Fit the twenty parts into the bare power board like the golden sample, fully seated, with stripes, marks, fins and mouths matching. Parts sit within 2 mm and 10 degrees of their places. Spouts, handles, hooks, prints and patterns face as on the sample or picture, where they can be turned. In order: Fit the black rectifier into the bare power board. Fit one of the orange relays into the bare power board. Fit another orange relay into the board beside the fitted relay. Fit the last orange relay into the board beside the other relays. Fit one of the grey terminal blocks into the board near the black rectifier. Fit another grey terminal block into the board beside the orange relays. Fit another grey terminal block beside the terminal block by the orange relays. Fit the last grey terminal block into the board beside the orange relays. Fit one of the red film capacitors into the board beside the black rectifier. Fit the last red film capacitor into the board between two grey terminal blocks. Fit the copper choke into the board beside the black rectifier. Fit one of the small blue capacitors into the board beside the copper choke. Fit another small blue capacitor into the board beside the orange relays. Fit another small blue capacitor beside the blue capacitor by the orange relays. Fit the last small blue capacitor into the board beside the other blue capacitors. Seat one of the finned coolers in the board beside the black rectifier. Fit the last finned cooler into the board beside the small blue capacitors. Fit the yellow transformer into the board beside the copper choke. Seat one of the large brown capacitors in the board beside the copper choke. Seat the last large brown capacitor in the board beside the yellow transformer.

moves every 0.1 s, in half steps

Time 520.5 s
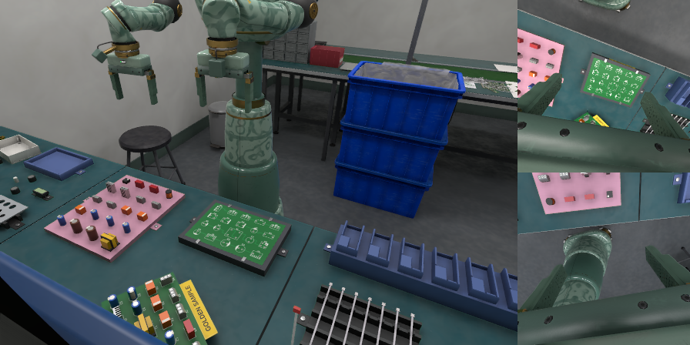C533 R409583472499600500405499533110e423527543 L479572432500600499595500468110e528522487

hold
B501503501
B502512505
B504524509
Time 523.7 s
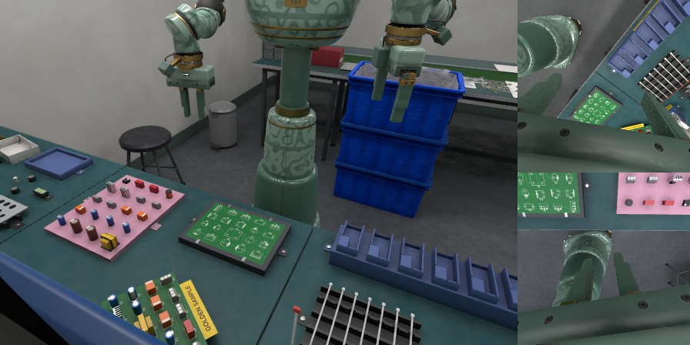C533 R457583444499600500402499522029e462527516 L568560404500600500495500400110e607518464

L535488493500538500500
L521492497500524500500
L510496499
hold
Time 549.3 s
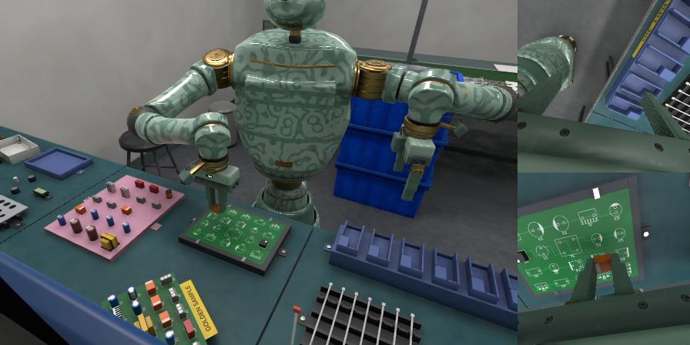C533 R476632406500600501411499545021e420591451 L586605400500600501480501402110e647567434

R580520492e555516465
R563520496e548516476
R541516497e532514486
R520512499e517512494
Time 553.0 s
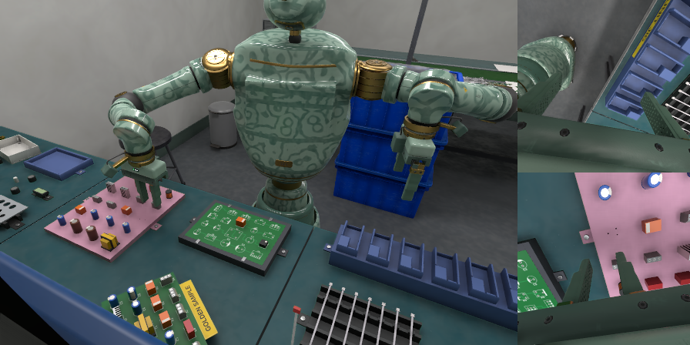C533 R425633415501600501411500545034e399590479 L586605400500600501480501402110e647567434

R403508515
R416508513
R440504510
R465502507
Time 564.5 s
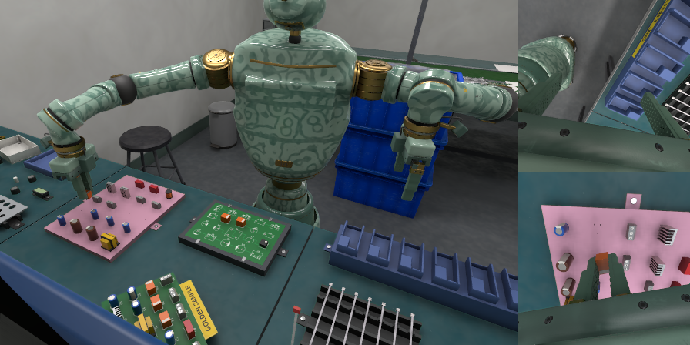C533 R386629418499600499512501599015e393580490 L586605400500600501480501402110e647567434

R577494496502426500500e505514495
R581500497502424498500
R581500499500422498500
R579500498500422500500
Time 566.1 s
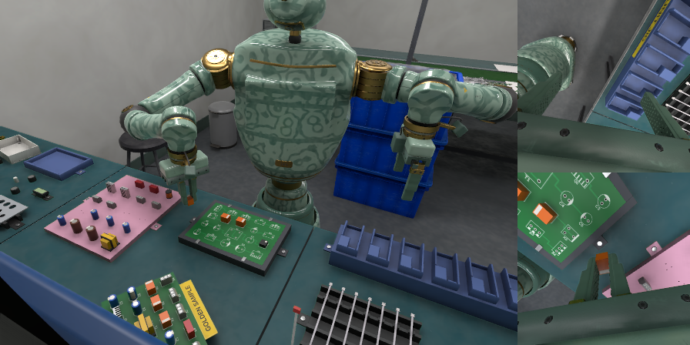C533 R456631414500600501422500438015e409596466 L586605400500600501480501402110e647567434

R575520498500430500500e543528465
R561520498500440500500e534518472
R545518498500456498500
R526514499500474498500
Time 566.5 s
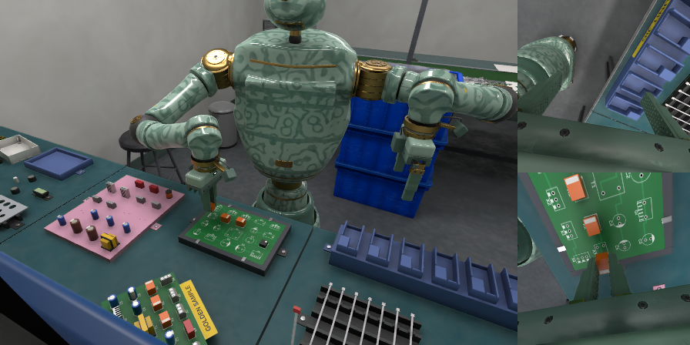C533 R467636413500600502451501413015e417601459 L586605400500600501480501402110e647567434

R512508502498490500500
R504504503
R500500500500500500500
hold
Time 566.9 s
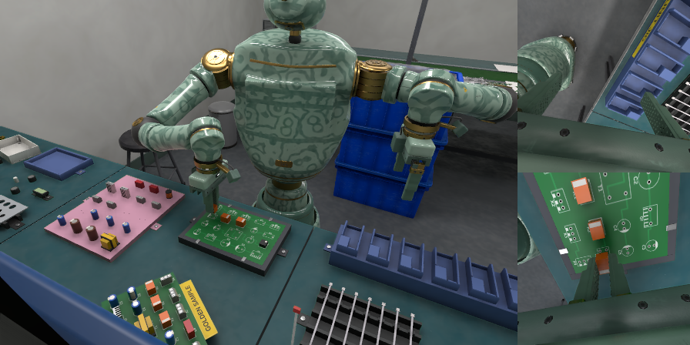C533 R469637413500600501455501411015e418602459 L586605400500600501480501402110e647567434

hold
R498510502
R498518502498498500500
R500516502
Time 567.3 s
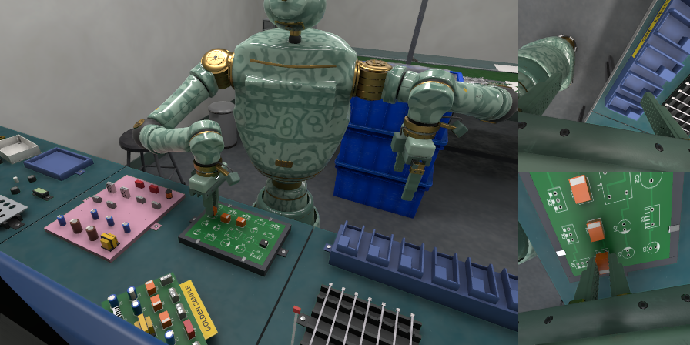C533 R469639413500600501456501410015e418604460 L586605400500600501480501402110e647567434

R500512502
R500512502
R500512500
R500506500
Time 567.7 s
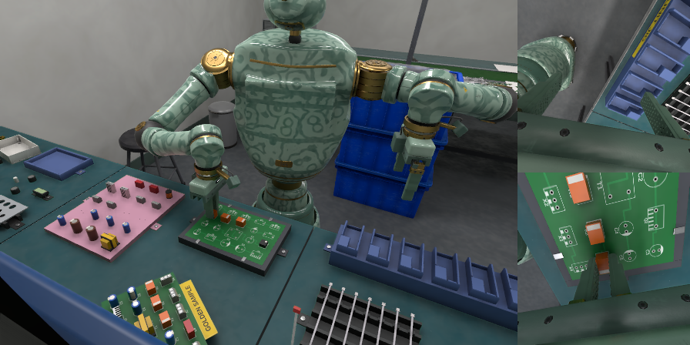C533 R469642413500600500456500410015e419606461 L586605400500600501480501402110e647567434

hold
hold
R500504502500500500510
R500504502500500500507
hold
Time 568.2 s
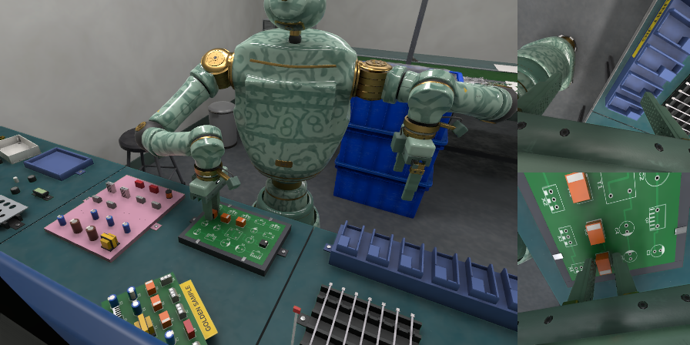C533 R468642413500600501456500410022e419606461 L586605400500600501480501402110e647567434

hold
R500490500
R500478500
R492466503
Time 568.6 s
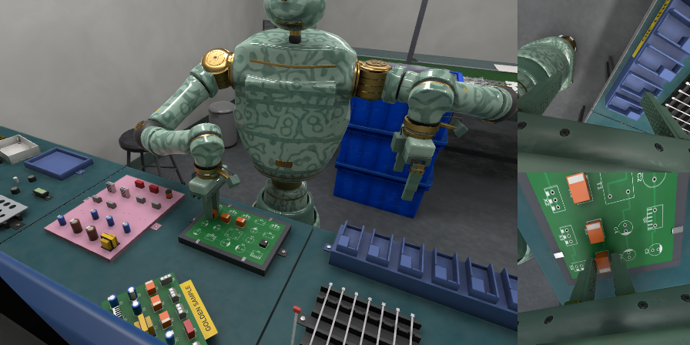C533 R469640413500600500456500410022e419605460 L586605400500600501480501402110e647567434

R477458507
R458460513e468472516
R437474518e461484535
R422488522e455490549
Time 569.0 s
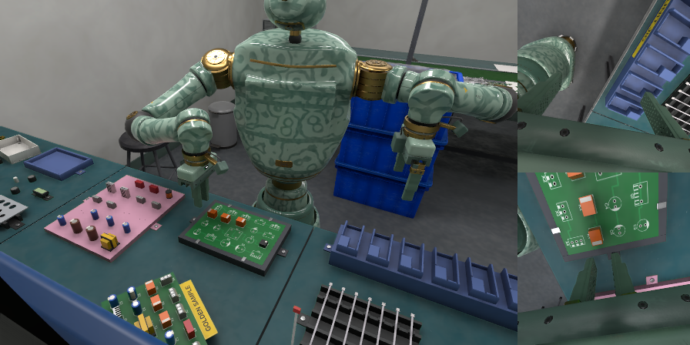C533 R460633416500600500456500410022e411599464 L586605400500600501480501402110e647567434

R416496523e456494557
R414502523502502500503e462498559
R414506523
R418508521
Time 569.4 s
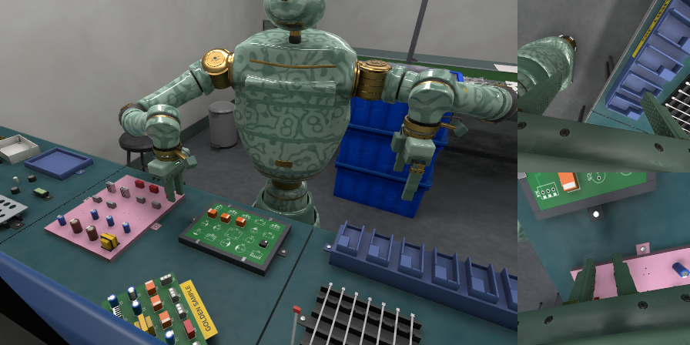C533 R441633421500600501455501411025e403598478 L586605400500600501480501402110e647567434

R425510520
R441508516
R460506511
R479504505
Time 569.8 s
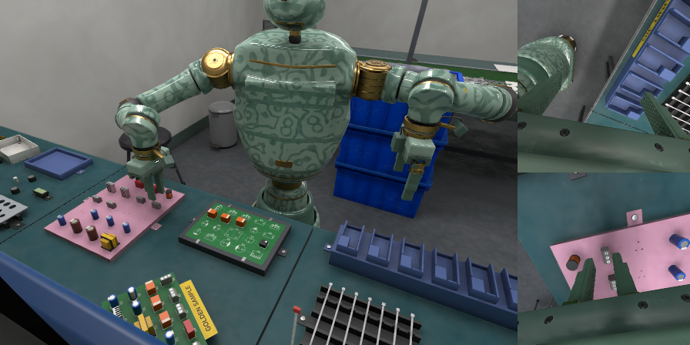C533 R428634424500600501455501411025e399598487 L586605400500600501480501402110e647567434

hold
R500500502
hold
hold
R500516500e508520503
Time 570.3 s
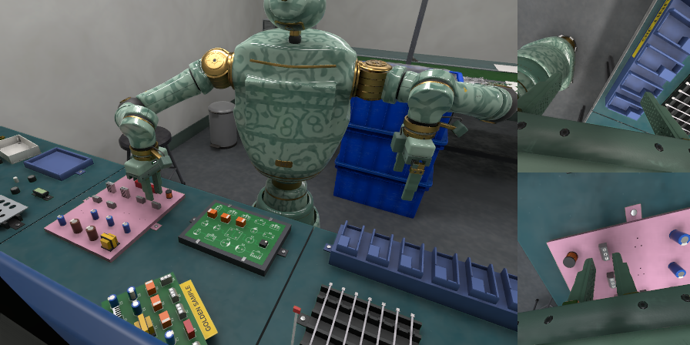C533 R427635425500600501455501411025e398597488 L586605400500600501480501402110e647567434

R500534500498498500500
R500538500
R500532500
R500520500
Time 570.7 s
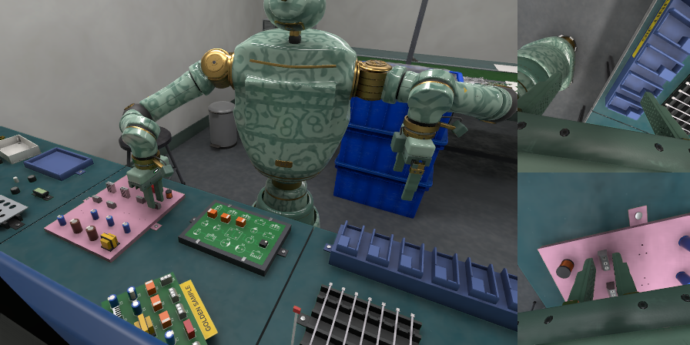C533 R427642424500600500456500410025e401604489 L586605400500600501480501402110e647567434

R500510502
hold
hold
hold
R502498500500500500483
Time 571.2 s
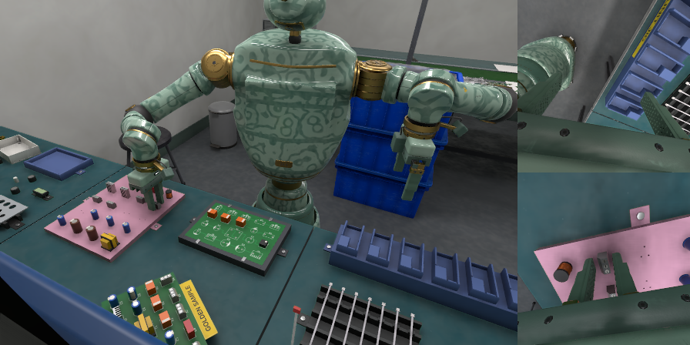C533 R427644425500600500456500410025e401604490 L586605400500600501480501402110e647567434

hold
R500500500
hold
R500492500
